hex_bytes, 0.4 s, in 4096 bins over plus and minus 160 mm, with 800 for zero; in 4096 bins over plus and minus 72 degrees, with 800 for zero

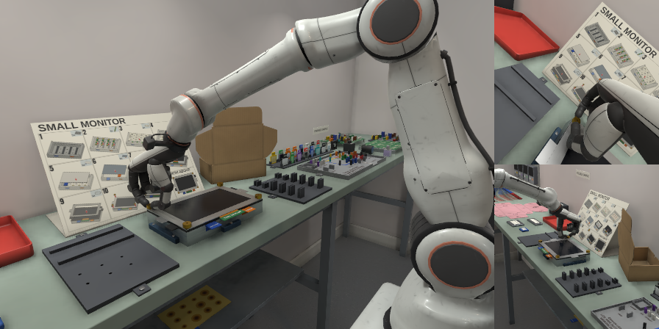R -255 298 712, -4 100 2, -85 -4 53, 4, tips 25 49 154, 26 84 156, 9 64 89, -14 61 80, -31 59 72. Base. Camera 339, 0 25 97, 100 2 0

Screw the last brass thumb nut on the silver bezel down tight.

8007F180C8027F4A1EFFC800800800800800800800800800800800800800800800800800800
